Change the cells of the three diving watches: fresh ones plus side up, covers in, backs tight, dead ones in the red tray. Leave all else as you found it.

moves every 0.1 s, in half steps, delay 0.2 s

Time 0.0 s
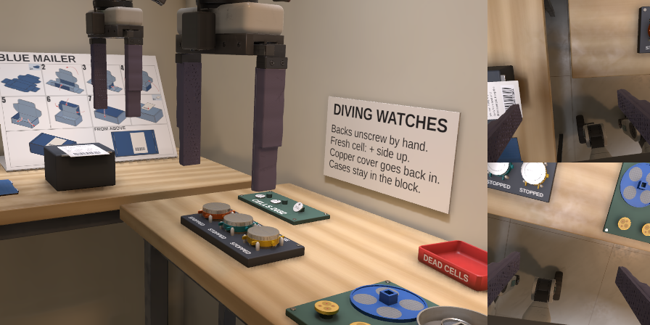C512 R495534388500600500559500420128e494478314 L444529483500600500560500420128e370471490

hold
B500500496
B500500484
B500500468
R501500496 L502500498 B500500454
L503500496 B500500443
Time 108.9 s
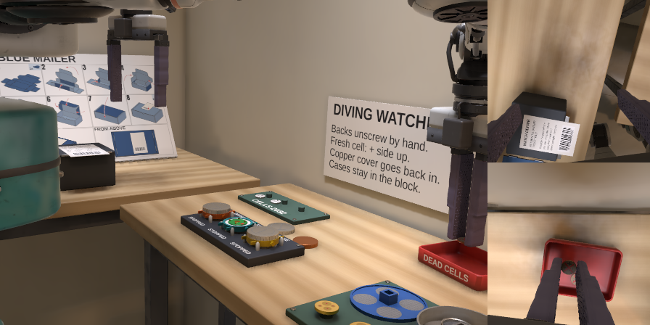C512 R577562418502600501540500408020e540482352 L446528523500600500577500437128e373471509

R498508500
R498516500
R500524500
R500524500
R500522500
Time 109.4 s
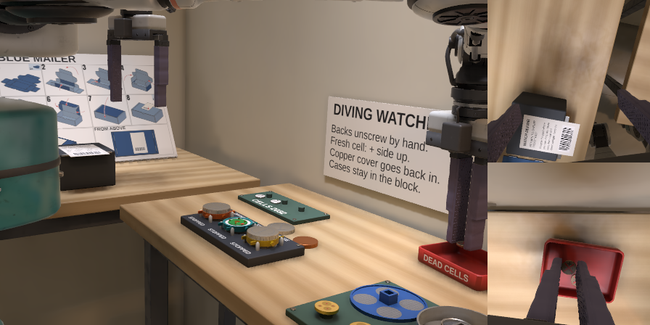C512 R577564418502600501540500408020e540483352 L446528523500600500577500437128e373471509

R500516500
R500510500
R500506500500500500510
R500502500500500500507
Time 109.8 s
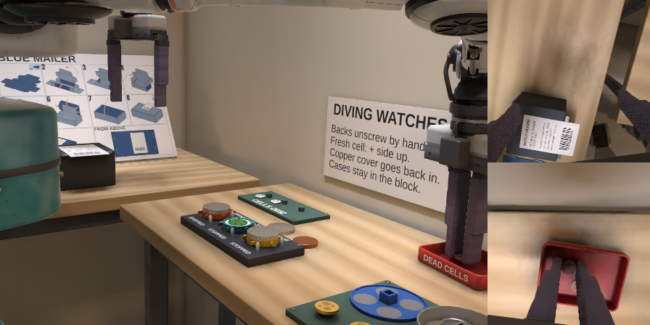C512 R577569418502600501540500408020e540485353 L446528523500600500577500437128e373471509

hold
hold
hold
hold
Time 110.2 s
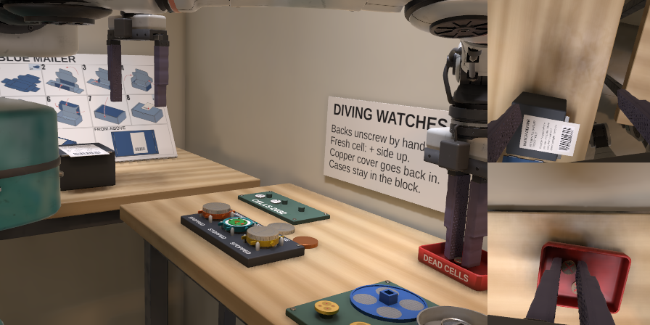C512 R577569418502600501540500408027e540485353 L446528523500600500577500437128e373471509

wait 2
R500478500
R495456505500502500500
R473454530500510500500
R447464558500520500500
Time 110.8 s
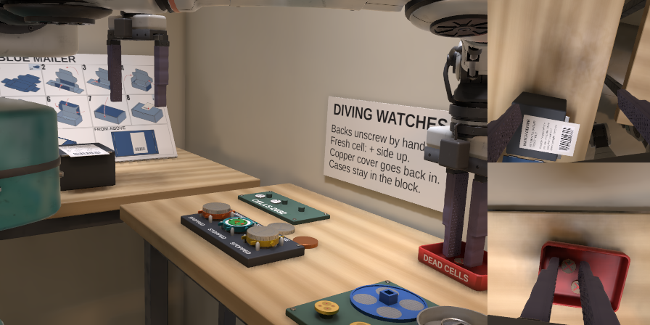C512 R577566418502600501540500408027e540483352 L446528523500600500577500437128e373471509

R435476574500524500500
R432484578500524502500e497486554
R430490577500524502500e495488564
R430492577500524502500e491492561
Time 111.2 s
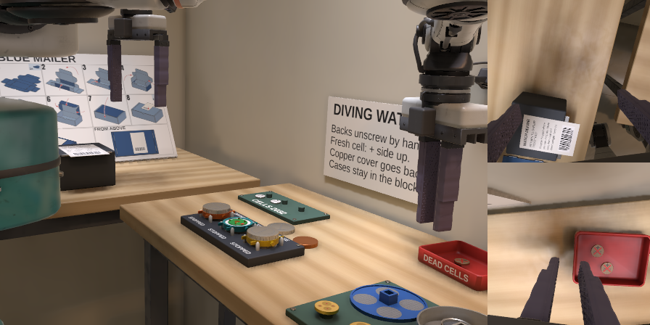C512 R565559431502600501526501403027e540480361 L446528523500600500578500437128e373472509

R428494577500522502500
R430496577500524502500
R430498579502524500500
R430500579502524500500
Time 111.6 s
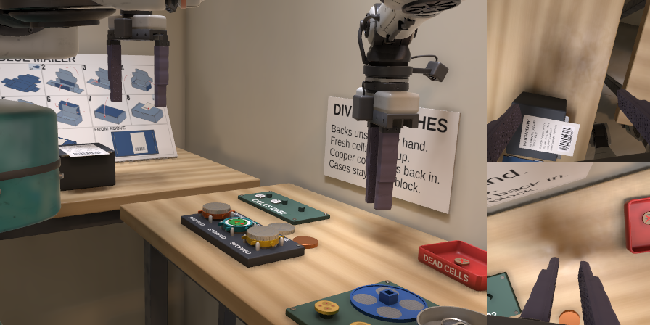C512 R549557448501600500508500400027e537479376 L446528523500600500577500437128e373472508

R430502577500524500500
R430504577500522502500
R432506576502522500500
R437508572502522500500
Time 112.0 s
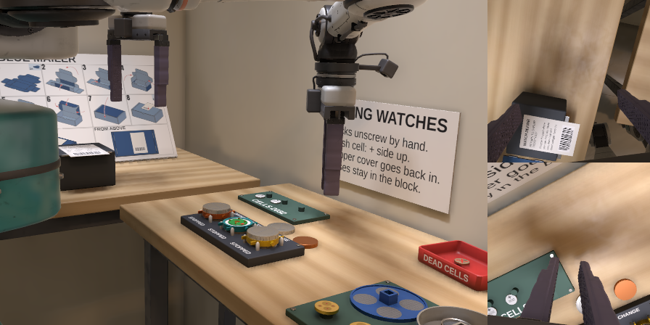C512 R534557465501600499489499401027e530480393 L446528523500600500577500437128e373472508

R445510562502518500500
R455510549500514500500
R470510533500510500500
R482510521502508500500
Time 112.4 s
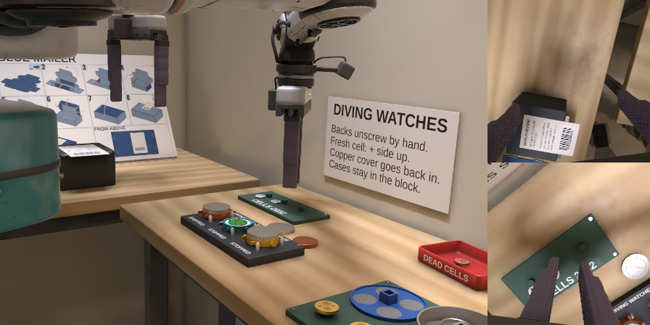C512 R520559480500600499474500403027e521482407 L446528523500600500577500437128e373472508

R492510509
R497508504
hold
hold
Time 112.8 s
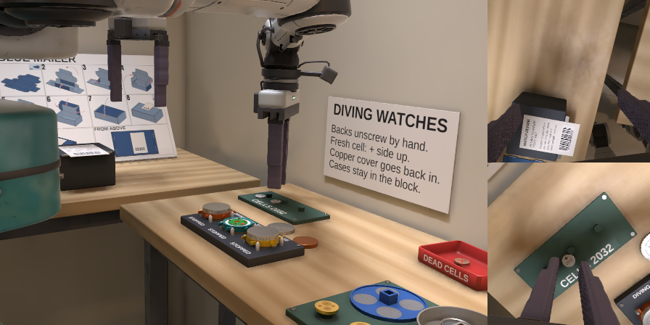C512 R517561484500600500470500405027e519483409 L446528523500600500577500437128e373472508

hold
R500508500
R500516500
R500524500
R500526500
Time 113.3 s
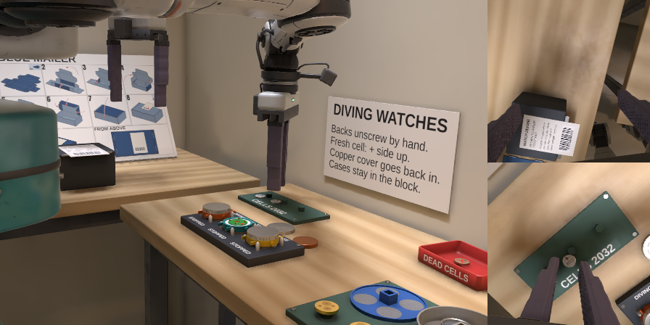C512 R517563484500600500470500405027e519484409 L446528523500600500577500437128e373472508

R500522500
R500514500
R500506500
R500504500
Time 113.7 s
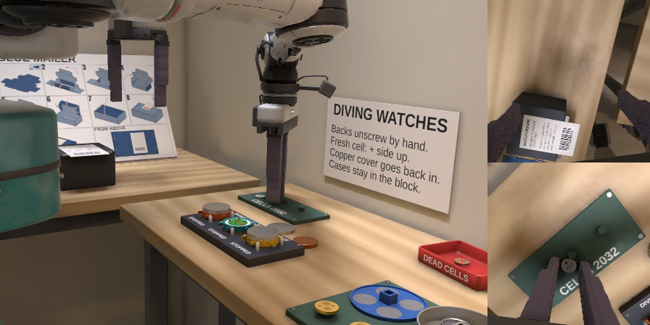C512 R517568484500600500470500405027e518487410 L446528523500600500578500437128e373472508

R502502500500500500497
hold
R500500500500500500496
hold
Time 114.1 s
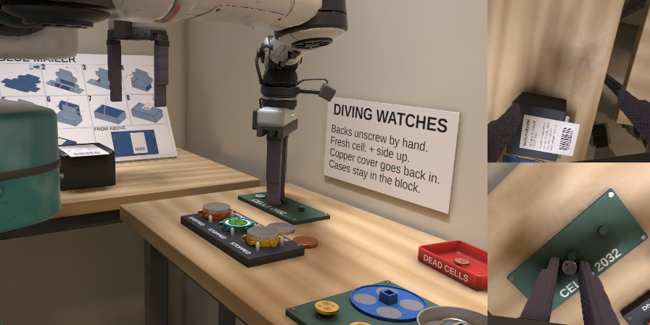C512 R517568484500600500470500405025e518487410 L446528523500600500578500437128e373472508

R498500500500500500497
hold
R500500500500500500497
hold
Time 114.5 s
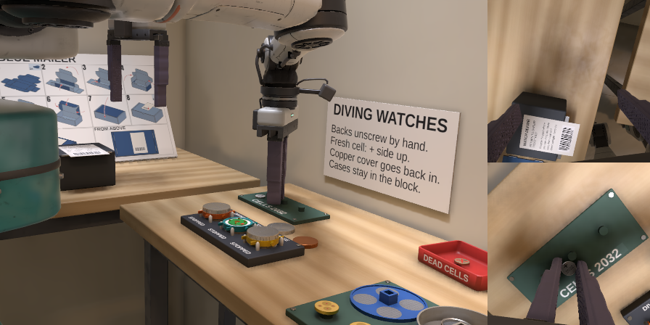C512 R517568484500600500470500405020e518487410 L446528523500600500577500437128e373472508

hold
R500500500500500500496
R500500500500500500509
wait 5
R497478493500494500500e507480495
R493456481500486500500
R481452448500468500500
R466464417498452502500
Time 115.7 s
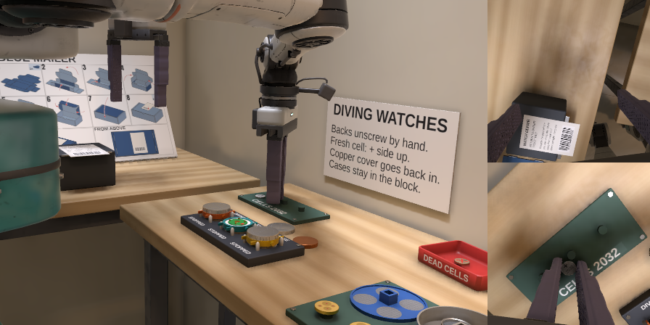C512 R516565483500600500473501404020e520483408 L446528523500600500577500437128e373472508

R460476402498444502500
R459486398498442502500
R459494398498444502500
R460500400496446501500
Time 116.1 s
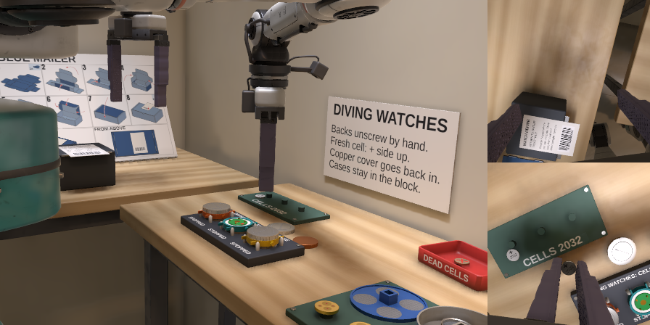C512 R509558465501600501509501400020e531478391 L446528523500600500577500437128e373472508

R464506413496452501500e519492448
R471512430498460502500
R481516456498474502500
R492520478498488500500
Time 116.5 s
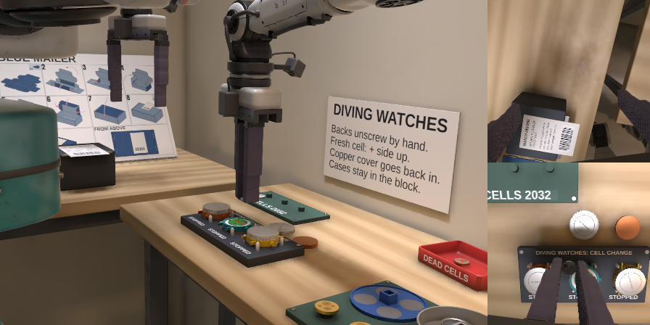C512 R501558445500600501546500411020e536476379 L446528523500600500577500437128e373472508

R495518493498496500500
R498512500
R500510500
R502510500
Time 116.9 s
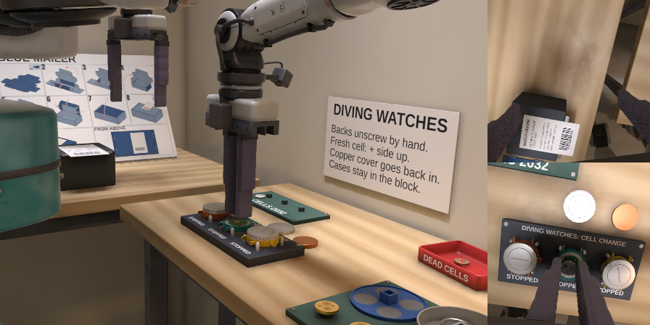C512 R499562440500600499554499416020e537478378 L446528523500600500578500437128e373472508

hold
R500502500500500500510
R500502500500500500507
hold
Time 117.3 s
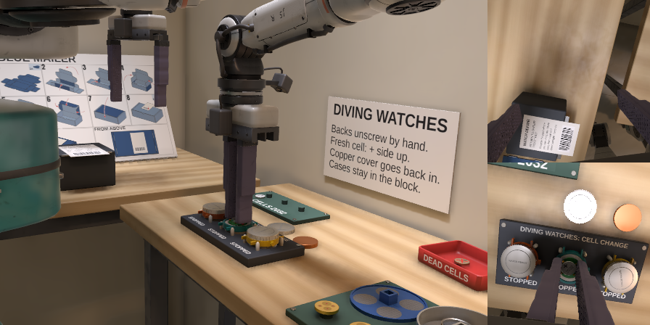C512 R499563440500600500553500415020e537479378 L446528523500600500577500437128e373472508

hold
hold
hold
R502484500
R511468498500500500520
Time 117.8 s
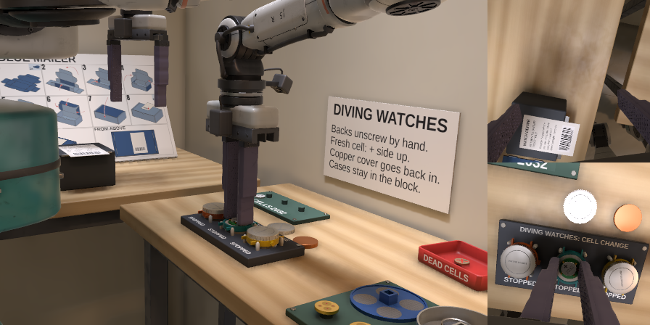C512 R499564440500600500553500415027e537479378 L446528523500600500577500437128e373472508

R540472491
R572488484
R582500482
R580508483
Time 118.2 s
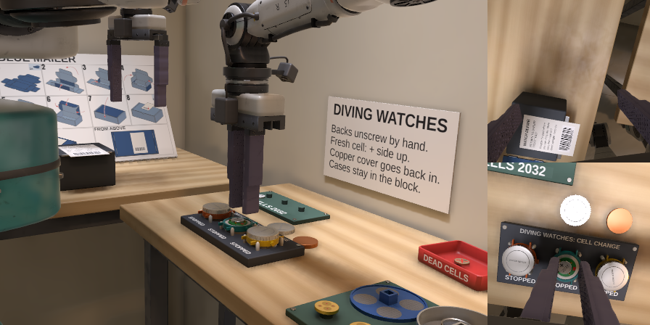C512 R505559439500600500554500416030e538477371 L446528523500600500577500437128e373472508

R565514487
R548518490
R532520493
R517518497
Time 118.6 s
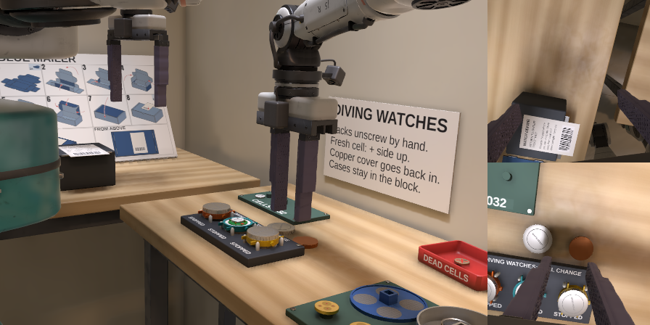C512 R521561436500600500553500416047e540479364 L446528523500600500577500437128e373472508

R506512499
R502508500
hold
hold
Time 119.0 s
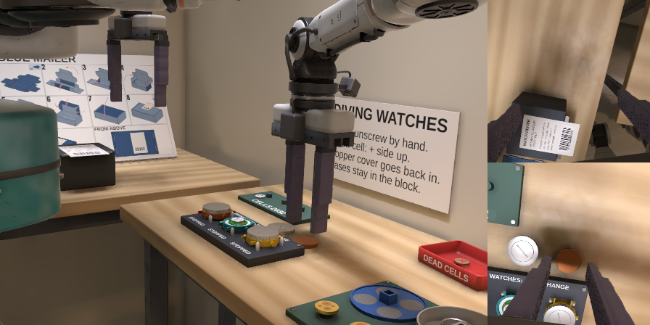C512 R525564435500600499554500416047e540481364 L446528523500600500578500437128e373472508

hold
R500512502
R500524502e499500506
R500526500e499500506
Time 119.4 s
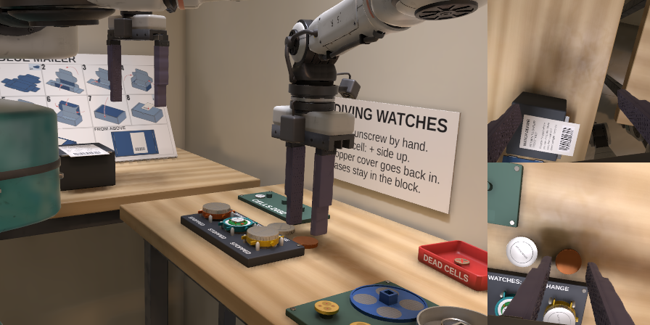C512 R525565435500600500553500416047e540481364 L446528523500600500577500437128e373472508

R500516500e502506500
R500510500
R500508498
hold
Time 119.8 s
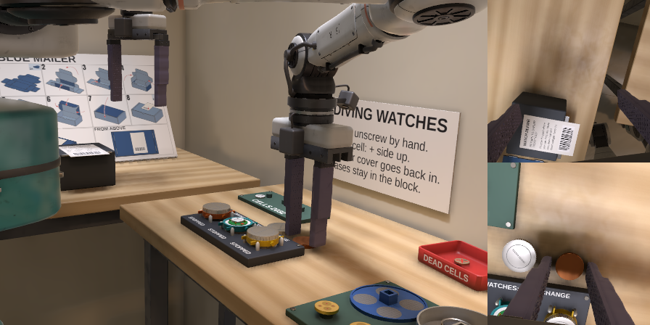C512 R525569435500600500553500415047e540482365 L446528523500600500577500437128e373471509

R500500500
hold
R500500500502500500495
hold
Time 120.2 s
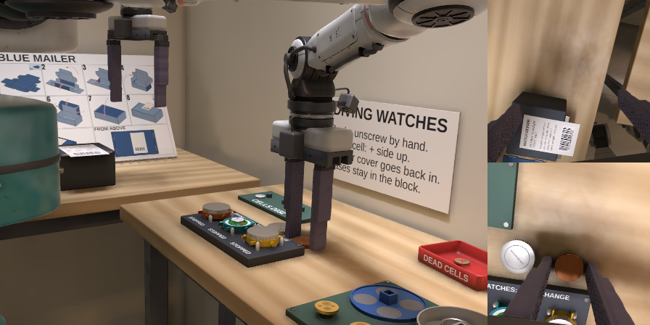C512 R525570435500600500553499415047e540482365 L446528523500600500578500437128e373471509

hold
hold
R500500500500500500495
hold
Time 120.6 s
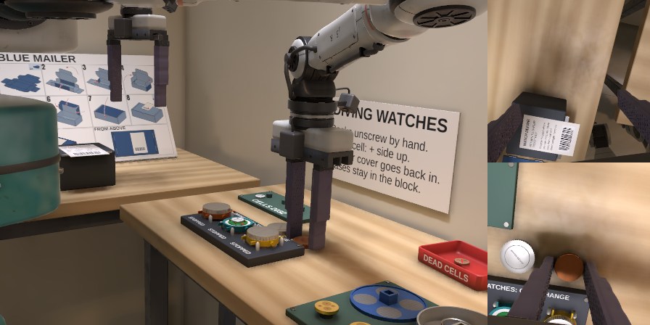C512 R525570435500600500553500415042e540482364 L446528523500600500578500437128e373471509

R500500500500500500495
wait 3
R500478500
R494456501
R466446506
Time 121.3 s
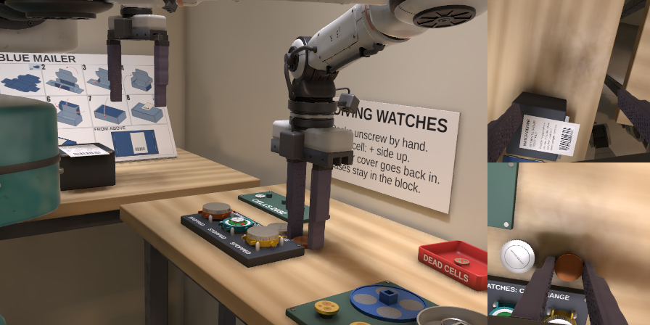C512 R525568435500600500553500416038e540481364 L446528523500600500577500437128e373471509

R435450511
R418466514
R414484516
R422498515
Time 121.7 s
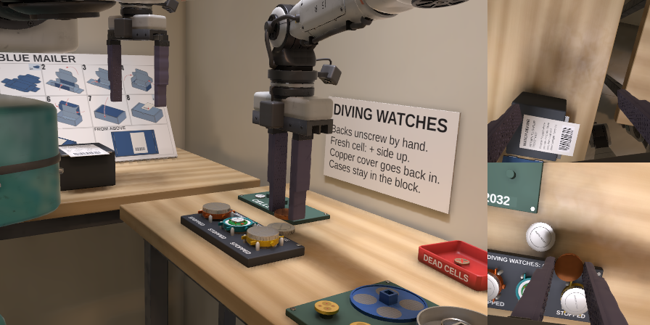C512 R513558437501600500553500415038e539477368 L446528523500600500577500437128e373471509

R439510510
R464518506e494498523
R487520502e496502513
R498516500
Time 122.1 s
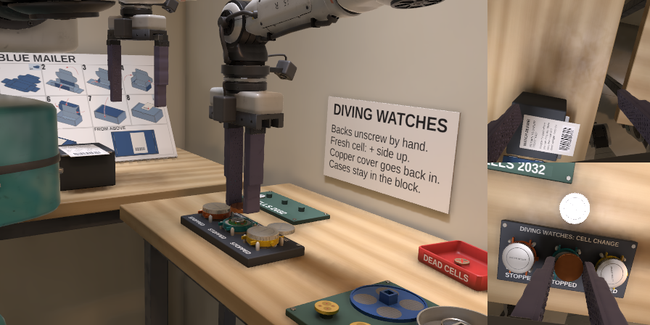C512 R499560440500600500553500415038e537477376 L446528523500600500577500437128e373471509

R500512500
R500510500
R500508500
R500506500
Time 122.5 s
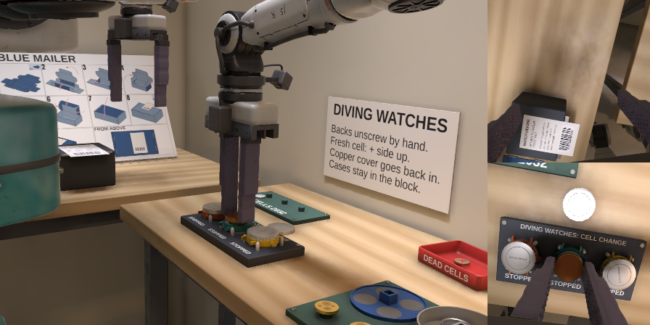C512 R499563440500600500553500415038e537479377 L446528523500600500577500437128e373471509

R500504500500500500510
R500502500498500500509
hold
hold
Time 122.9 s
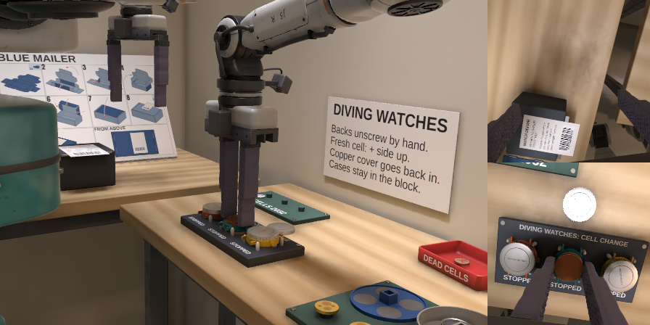C512 R499564440500600500553500415038e537479377 L446528523500600500577500437128e373471509

hold
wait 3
R506482503
R517466509502500500507
R544472526
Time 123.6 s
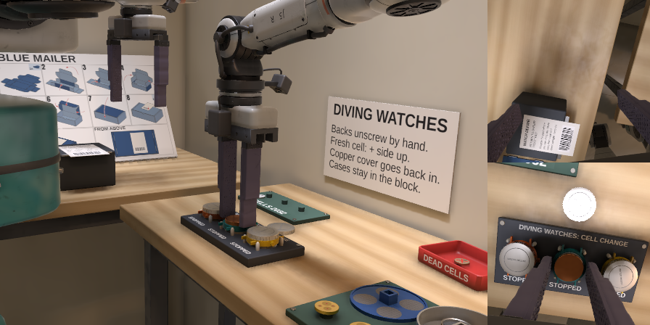C512 R499563440500600499554499416047e537478377 L446528523500600500578500437128e373471509

R568490540
R570508542
R555522532
R535524520
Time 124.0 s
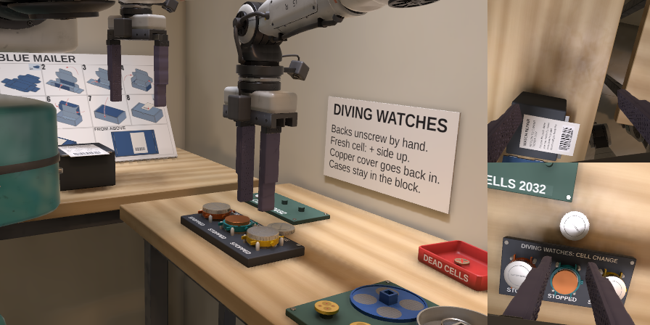C512 R510559446500600500553500415054e537478378 L446528523500600500577500437128e373471509

R518522511
R508516503
R502510500
hold
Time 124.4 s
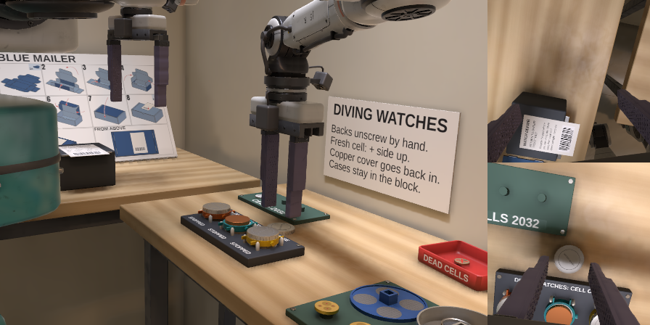C512 R517564450500600500553500416054e537481379 L446528523500600500577500437128e373471509

hold
hold
R498514500
R498526500
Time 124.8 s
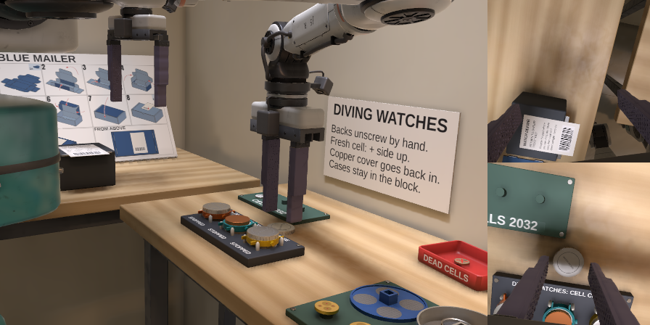C512 R517564450500600500553500415054e537481379 L446528523500600500577500437128e373471509

R498524500
R500516502
R500510502
R500508500
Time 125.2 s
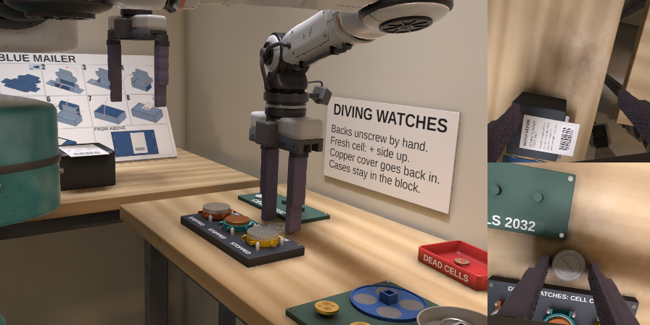C512 R516569450500600500553500415054e536483380 L446528523500600500577500437128e373471509

hold
hold
R500500500500500500460
R500500500500500500460
R500500500500500500460
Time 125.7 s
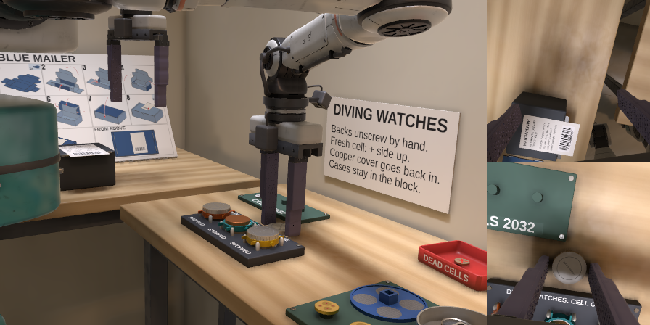C512 R516570450500600500553500415054e536484380 L446528523500600500577500437128e373471509

R500500500500500500460
R500500500500500500490
R500500500500500500490
R500500500500500500490
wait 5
R498474498
R491448494
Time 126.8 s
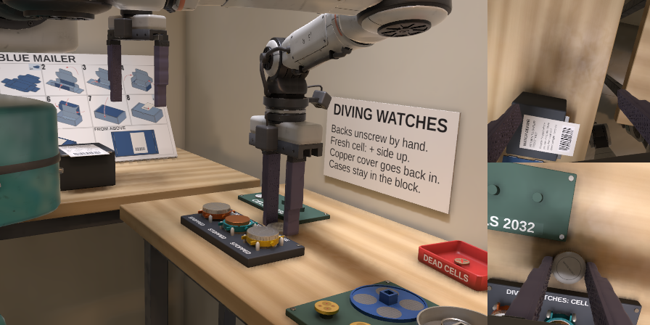C512 R516570450500600500553500415044e536484380 L446528523500600500577500437128e373471509

R465440480e502462490
R437448463498500500500
R430472458
R436496461
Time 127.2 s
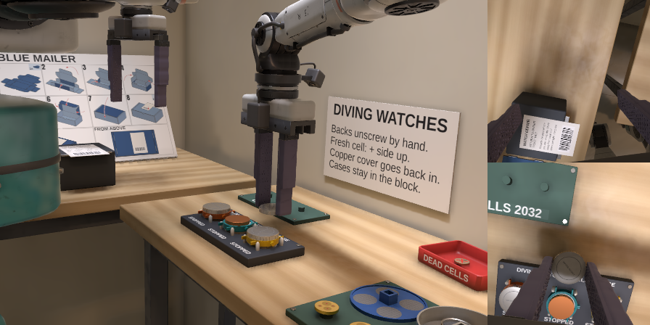C512 R509559446501600501554500416044e537477377 L446528523500600500578500437128e373471509

R458512474
R478518488
R491516494500504502500
R496512497500508502500
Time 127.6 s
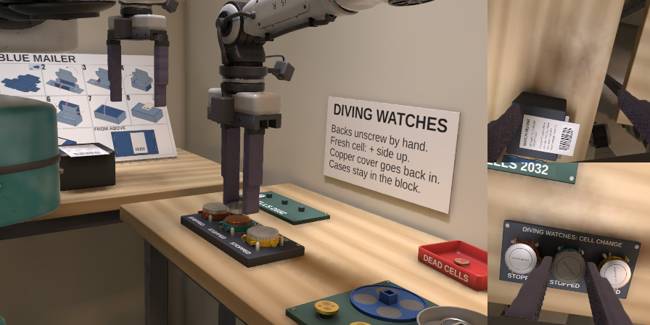C512 R499560440500600500553500416044e537477377 L446528523500600500577500437128e373471509

R500508500500516500500
R500506502500526500500
R500504502500534500500
R500504500500540500500
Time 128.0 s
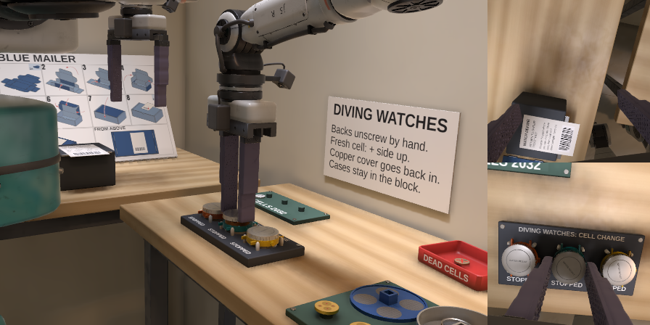C512 R499562440500600500542500409044e537479377 L446528523500600500577500437128e373471509

R500504500500544500500
R502502500500542500500
R500500500500526500500
R500500500
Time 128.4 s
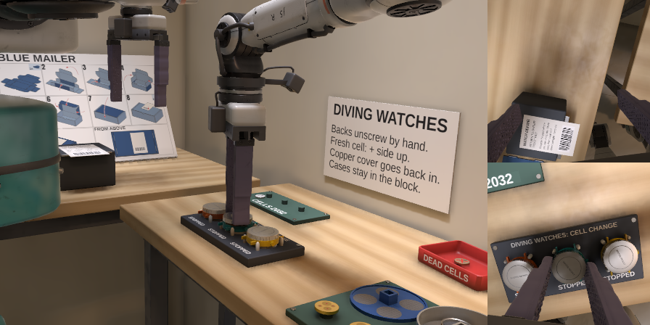C512 R499563440500600500512500401044e537479377 L446528523500600500577500437128e373471509

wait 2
R500502500
R500504500500508500500
R500502500500548500500e500496500
R500502500500588500500
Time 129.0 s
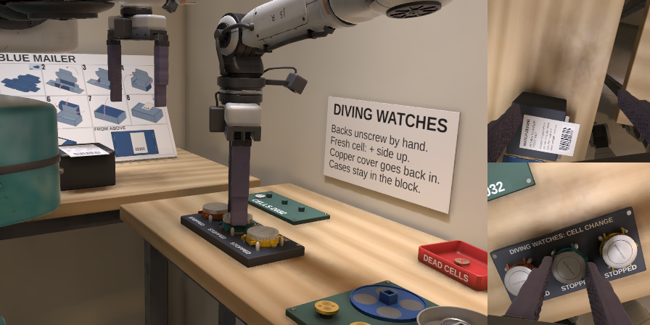C512 R499563440500600500507500400044e537480377 L446528523500600500577500437128e373471509

R500502500500604500500
R500502500500608500500
R500502500500610500500
R498502500500610500500e500498500
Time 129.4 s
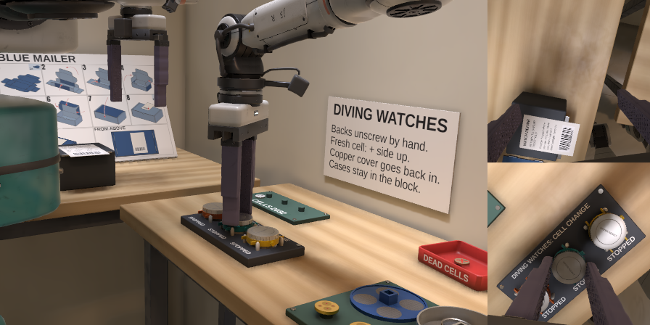C512 R499563440500600500446500416044e537480377 L446528523500600500577500437128e373471509

R498502500500608500500
R498502500500608500500
R498502500500610500500
R498502500500610500500e500500502
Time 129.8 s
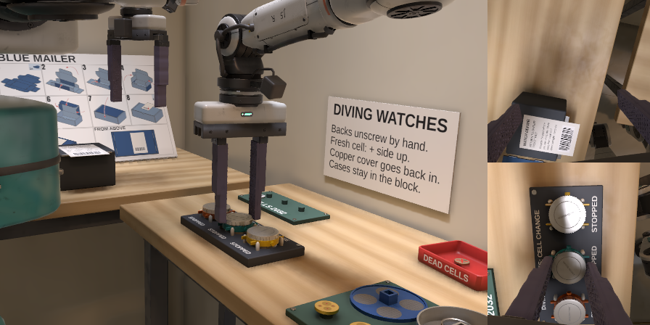C512 R499563440500600500401500483044e537480377 L446528523500600500578500437128e373471509

R498502500500608500500
R498502500500608500500
R496502499500610500500
R496502499500610500500e500500502
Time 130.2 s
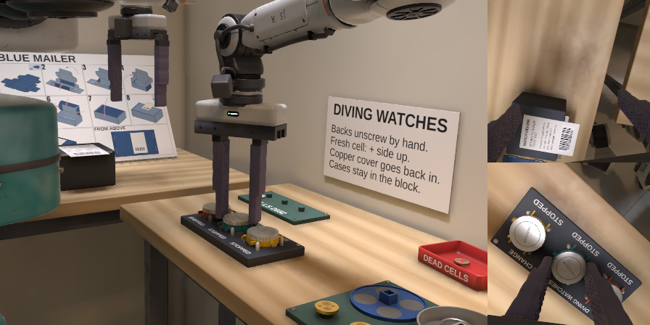C512 R499563440501600500421500562044e537480377 L446528523500600500577500437128e373471509

R496502501502608502500
R496502501502608502500
R496502501500608502500
R496502501500602500510e500498502
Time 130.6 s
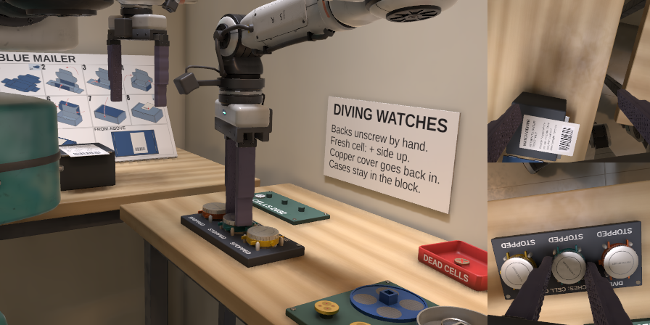C512 R499563440500600500493500600044e537481377 L446528523500600500577500437128e373471509

R496502501500564500507
hold
R496502501502502502500
hold
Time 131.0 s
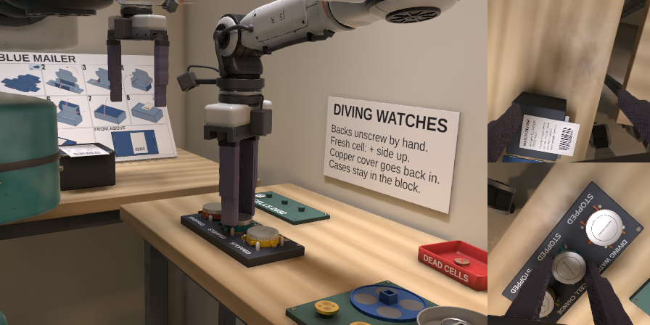C512 R499563440501600500550500587044e537481377 L446528523500600500577500437128e373471509

R502498500500500500500
R502500500500492500500
R500500500500456500500
R500500500500416500500
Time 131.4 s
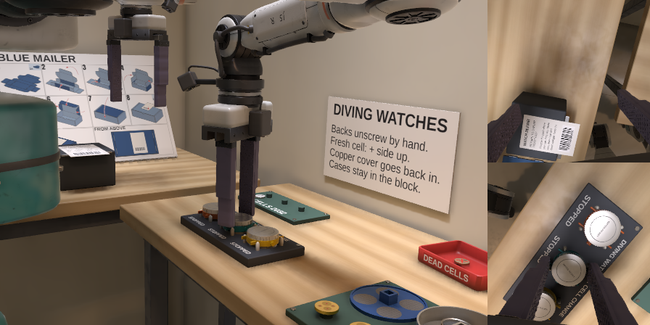C512 R499563440500600500550500587051e537481377 L446528523500600500578500437128e373471509

R500500500500398500500
R500500500500396500500
R500500500500396500500
R500500500500396500500e497492506
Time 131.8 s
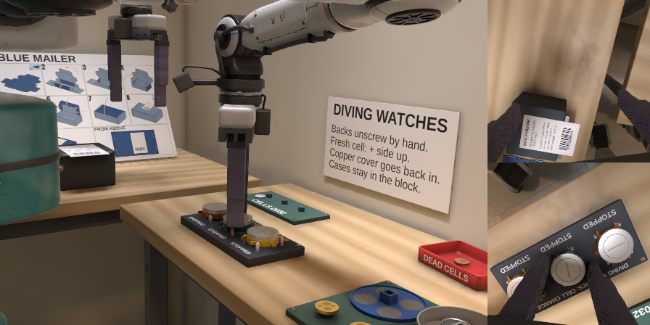C512 R499563440500600500490500599051e537481377 L446528523500600500578500437128e373471509

R500500500500396500500
R500500500500396500500
R500500500500396500500
R500500500500396500500
